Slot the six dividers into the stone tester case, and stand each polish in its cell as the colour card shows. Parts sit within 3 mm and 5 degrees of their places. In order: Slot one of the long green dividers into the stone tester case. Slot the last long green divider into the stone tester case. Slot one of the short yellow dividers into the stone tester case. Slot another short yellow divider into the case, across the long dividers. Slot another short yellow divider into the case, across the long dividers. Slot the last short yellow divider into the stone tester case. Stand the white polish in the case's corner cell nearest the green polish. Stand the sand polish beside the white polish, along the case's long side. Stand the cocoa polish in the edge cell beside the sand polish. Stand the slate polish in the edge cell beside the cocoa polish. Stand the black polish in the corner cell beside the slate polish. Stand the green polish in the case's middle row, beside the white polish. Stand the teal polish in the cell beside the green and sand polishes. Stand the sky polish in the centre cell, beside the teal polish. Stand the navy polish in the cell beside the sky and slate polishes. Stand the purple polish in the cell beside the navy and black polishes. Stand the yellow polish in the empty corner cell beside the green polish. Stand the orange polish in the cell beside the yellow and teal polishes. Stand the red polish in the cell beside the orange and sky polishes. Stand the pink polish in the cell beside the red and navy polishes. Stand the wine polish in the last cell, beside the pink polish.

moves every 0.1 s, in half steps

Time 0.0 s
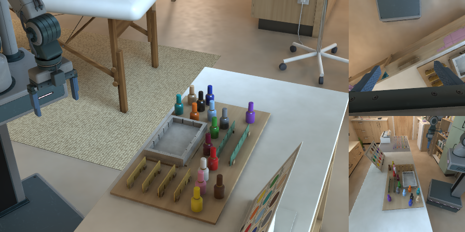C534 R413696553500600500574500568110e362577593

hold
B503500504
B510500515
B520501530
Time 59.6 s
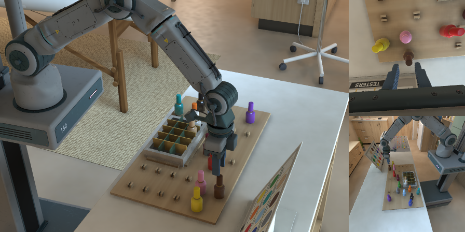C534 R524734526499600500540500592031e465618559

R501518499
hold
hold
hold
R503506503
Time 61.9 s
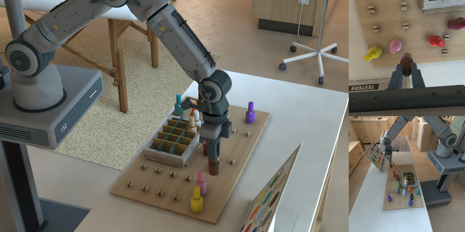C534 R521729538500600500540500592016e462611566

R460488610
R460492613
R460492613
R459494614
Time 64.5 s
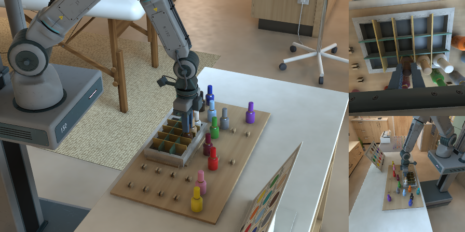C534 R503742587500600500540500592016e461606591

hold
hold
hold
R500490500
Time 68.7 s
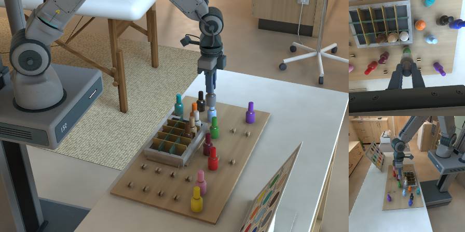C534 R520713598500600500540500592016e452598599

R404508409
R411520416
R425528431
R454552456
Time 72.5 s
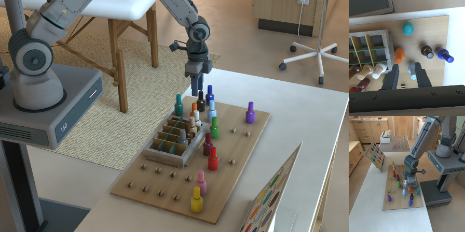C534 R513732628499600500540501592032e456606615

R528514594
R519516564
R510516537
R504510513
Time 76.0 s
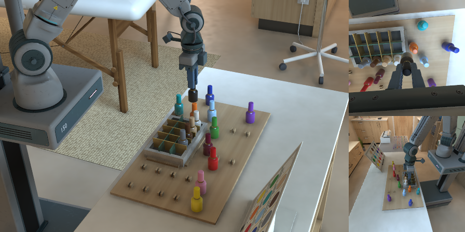C534 R508718611501600500539500592016e447595606

R461494370
R461492367
R461494370
R465500385
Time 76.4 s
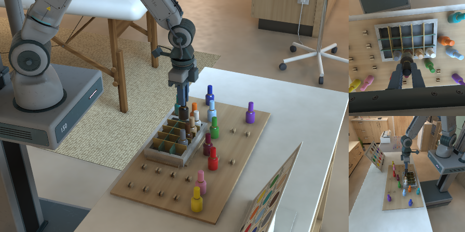C534 R500716583500600500540500592016e443591592

R471512404
R482542440
R493568471
R499566493
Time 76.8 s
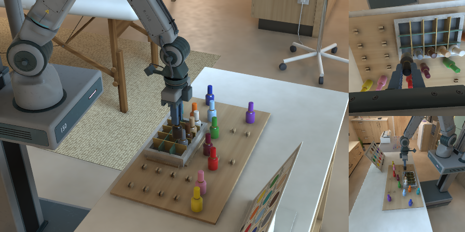C534 R496724569499600500540500592016e447594585

R500546500
R499520501
R500506500
hold
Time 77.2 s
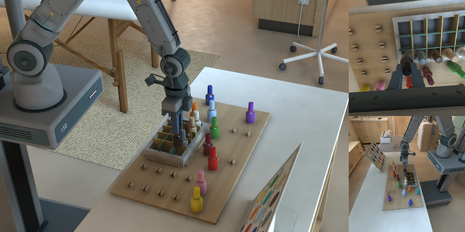C534 R496730569500600500540500592016e451597584

hold
hold
R503508500
R503520500
R503536500
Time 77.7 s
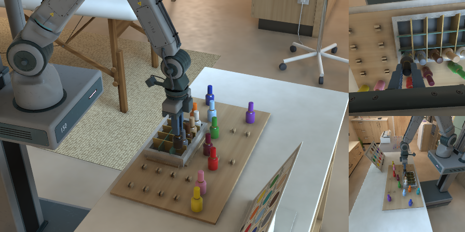C534 R496732569499600500540500592016e453598583

R501546499
R500544500
R500534500
R500520500
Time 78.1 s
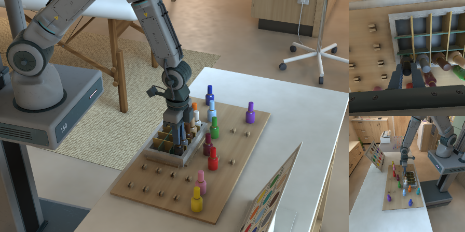C534 R496741569499600500540500592016e459604582

R500508500
R500506500
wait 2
R500506500500500500510
hold
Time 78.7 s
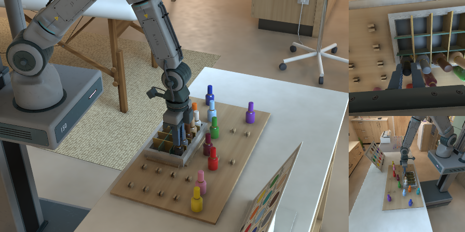C534 R496741569500600500540500592016e459604582

hold
hold
R499488499
R500472500
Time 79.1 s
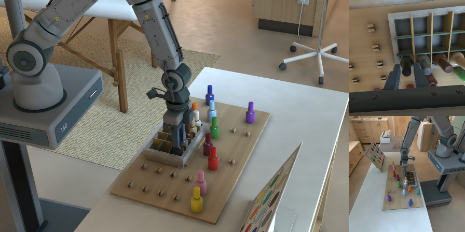C534 R496741569500600500540500592026e459604582

R503452503
R508436509
R527444529500498500505
R554472556
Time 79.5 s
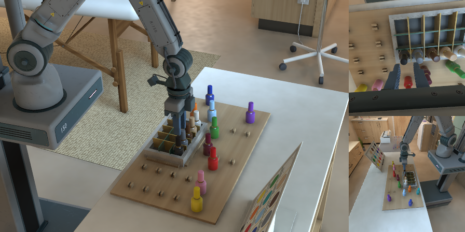C534 R499730572500600500539500592031e453598585

R578500578
R590510588
R587514588
R580516581
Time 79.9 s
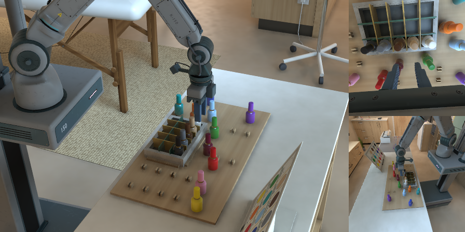C534 R516731589499600500539500592031e460605596

R563520565
R541520541
R520516519
R507508505
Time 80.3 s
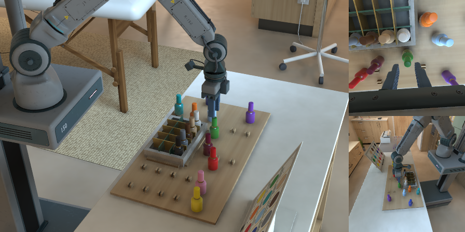C534 R525735599499600500539500592031e465613602

hold
hold
hold
hold
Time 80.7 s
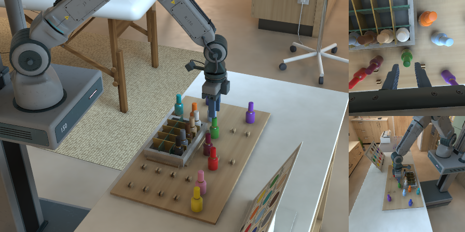C534 R526735599500600500539500592031e465613602

R500516500
R500532500
R500542500
R500540500
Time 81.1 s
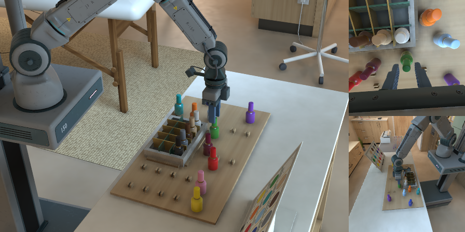C534 R526742599500600500539500592031e468616602

R499528499
R501514499500500497468
hold
hold
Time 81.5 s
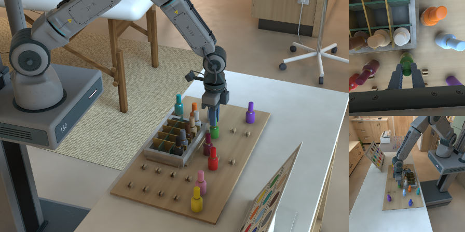C534 R526745599501600500539500592016e469618602

hold
hold
R499486499
R499466499
R499432501
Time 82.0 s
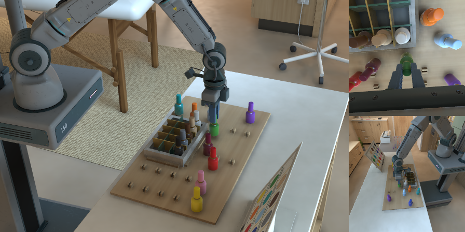C534 R525740599501600500539500592016e468616601

R494404503e456446508
R481392506
R463400516
R435426524500502503500
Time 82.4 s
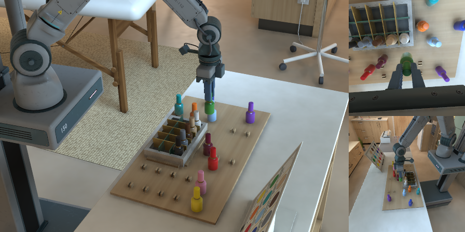C534 R520719601501600500539499592016e456603603

R414458534
R414492534
R428520528
R455550517
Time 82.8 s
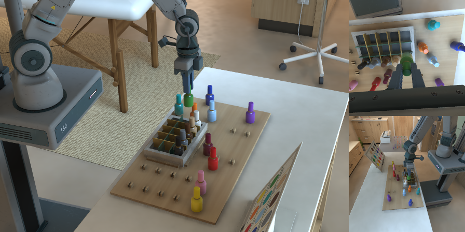C534 R503719607500600500540500592016e445594605

R478568509
R494562503
R499540501
R499518499500500500500
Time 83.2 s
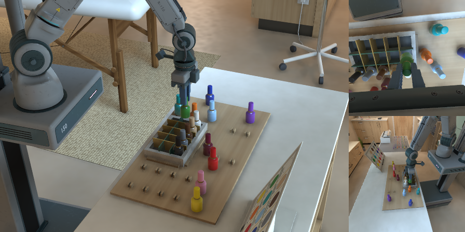C534 R502730608500600500540500592016e451599607

hold
hold
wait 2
R501508501
R503518500
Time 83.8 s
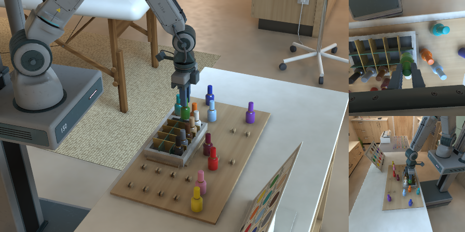C534 R502731608500600500540500592016e452600607

R501534499
R501546499
R500544500
R501532501
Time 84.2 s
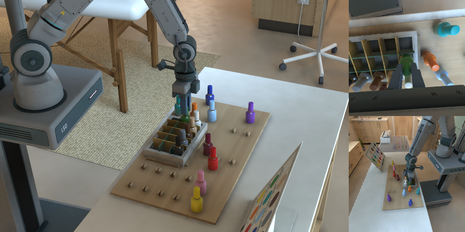C534 R502740608499600500540500592016e457605607

R500518500
R500510500500500500510
hold
hold
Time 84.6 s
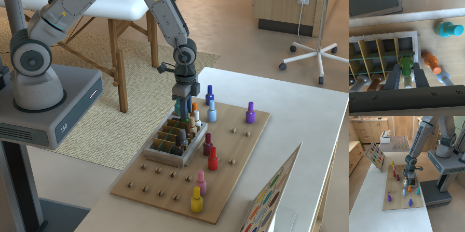C534 R502742608499600500540500592026e459607607

hold
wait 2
R499484499
R499466499
R499442501
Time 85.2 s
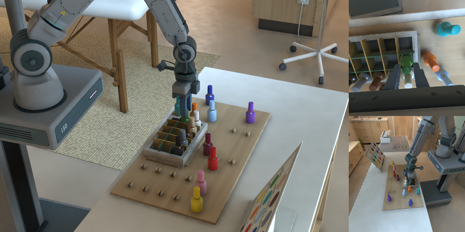C534 R502739608499600500540500592026e457605607

R500428506500500500505
R495440524
R490466548
R484498577
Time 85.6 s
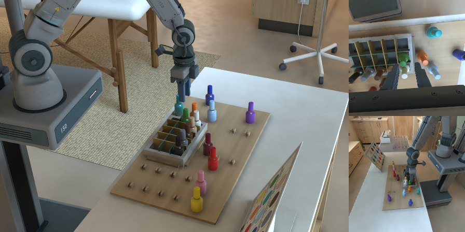C534 R501727613500600500540500592031e449598609

R481518597
R479530595
R483532581501500499500
R488530552
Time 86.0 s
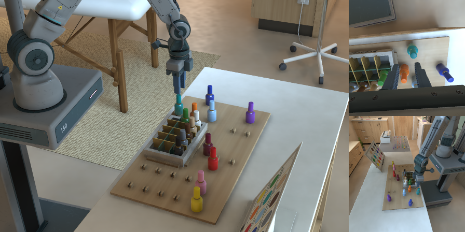C534 R497732632500600500540500592031e448601620

R495524527
R498514510
hold
hold
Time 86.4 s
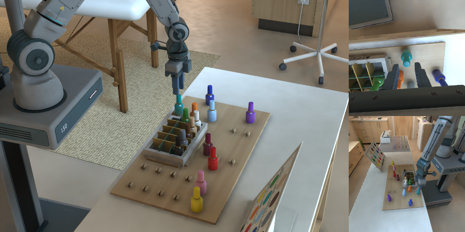C534 R496735635500600500540500592031e449604623

hold
R499516499
R499532499
R499542499
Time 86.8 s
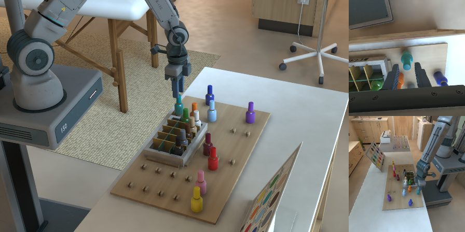C534 R496740635500600500540500592031e451605623

R501538499
R501528499
R500514500500500500468
hold
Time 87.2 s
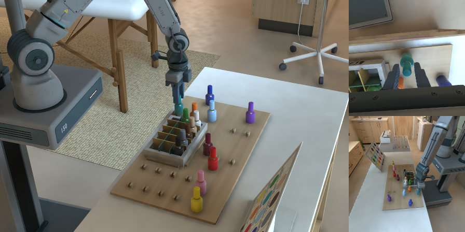C534 R496745635500600500540500592017e454609624

R500500500
R500500500
R500498500
R500482497
R499460493
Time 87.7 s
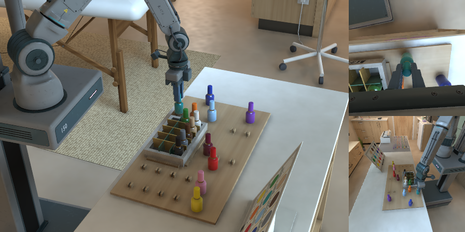C534 R496742635500600500540500592016e454609624

R501428477
R502406455
R503402427
R504412407
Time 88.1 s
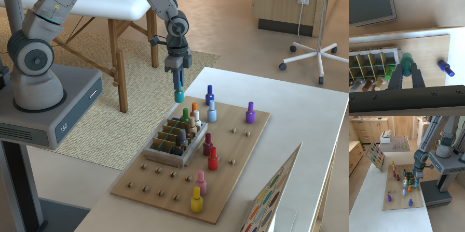C534 R497724624500600500540500592016e445597615

R505428394
R504444393499500501500
R502476408e493486463
R503510429e512502478
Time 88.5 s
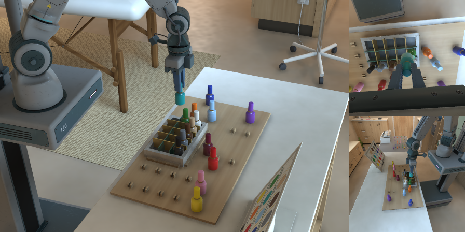C534 R498715603500600500540500592016e440590603

R502550458
R502576479
R500570494
R500546500
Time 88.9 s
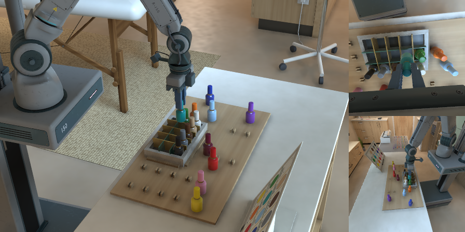C534 R498729599499600500540500592016e449596602

R500520500
R500506500
hold
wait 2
R500508500
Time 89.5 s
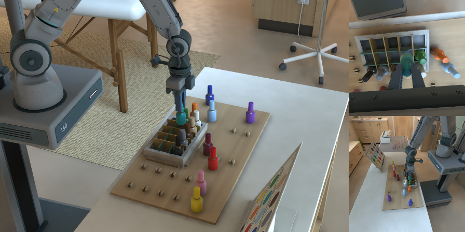C534 R498730599500600500540500592016e451598602

R499520499
R500536497
R501546499
R501544501
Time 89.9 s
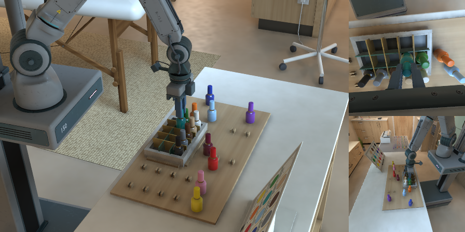C534 R498737599499600500540500592016e455602602

R501532501
R500518500
R499510499500500500510
hold
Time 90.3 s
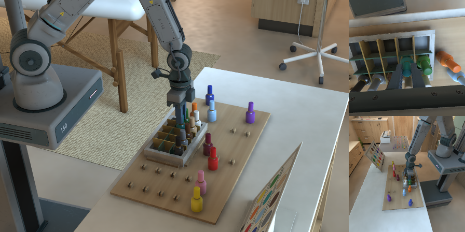C534 R498742599499600500540500592018e458605602

R500500500
hold
hold
hold
R500484500
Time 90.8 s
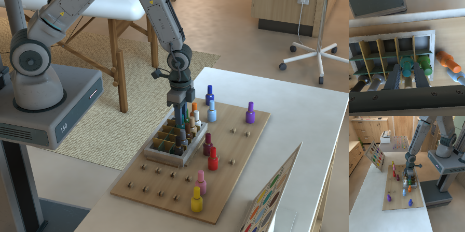C534 R498742599499600500540500592026e458605602

R500466500
R503444503
R510436510500500500505
R534454531
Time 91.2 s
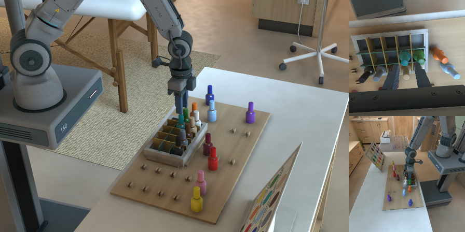C534 R500730601500600500540500592031e452599603

R559482552
R577504571
R585512580
R579516574
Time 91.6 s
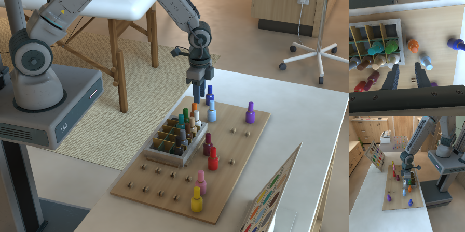C534 R516731616499600500540501592031e456605611

R568520562
R547522541
R525520524
R510512510
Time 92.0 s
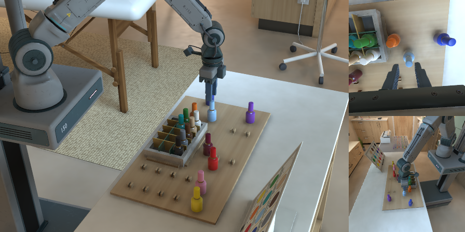C534 R524735623499600500540501592031e462614616

R503504503
hold
R499500499501500499500
hold
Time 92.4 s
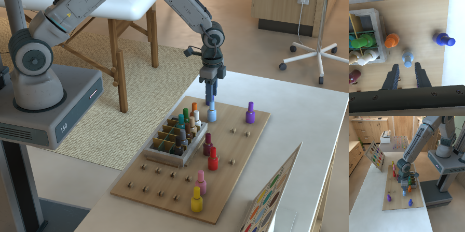C534 R524736624500600500540500592031e463615616

hold
R503516500
R504532502
R503542503
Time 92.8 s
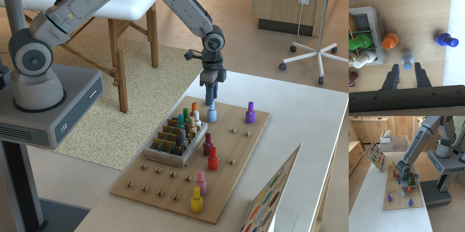C534 R525740624500600500540500592031e464617616

R501540501
R499528499
R500514497499500499468
R500504500
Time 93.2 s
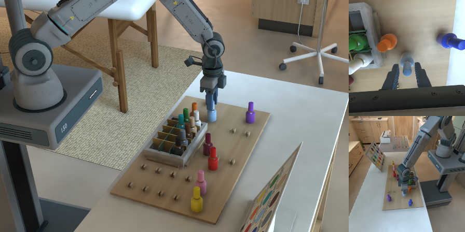C534 R525745624500600500540500592018e466621617

hold
hold
R499498499
R499484499
R497464497
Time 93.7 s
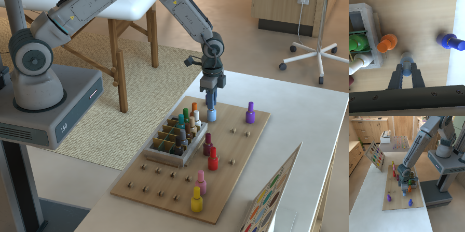C534 R525744624500600500540500592016e466620617

R492434491
R485408484
R469398466
R452406449
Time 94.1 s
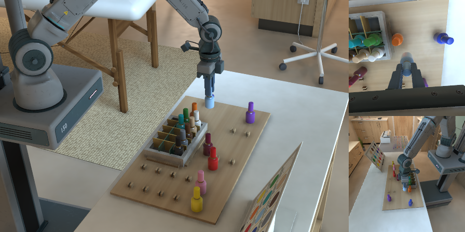C534 R522727620501600500540500592016e457607614

R436430431
R425452419500500503500e444438460
R418470412e448448458
R418484412e454458456
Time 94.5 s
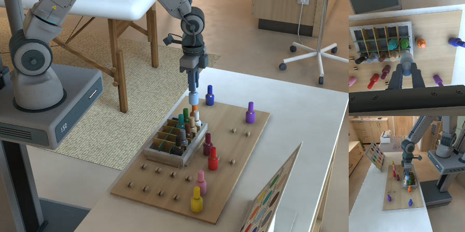C534 R507715604500600500539500592016e445594605

R429506424e470474462
R444528440e493492471
R466554463e523512484
R484570482e544530492
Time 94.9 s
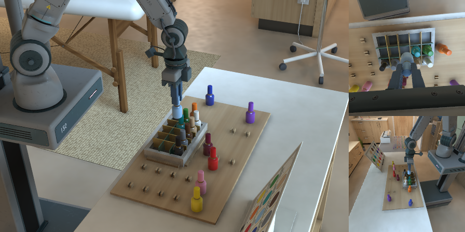C534 R495721591500600500539500592016e443591598

R496562493e543530496
R499540499e528522498
R500518500e513510499
Re504504499
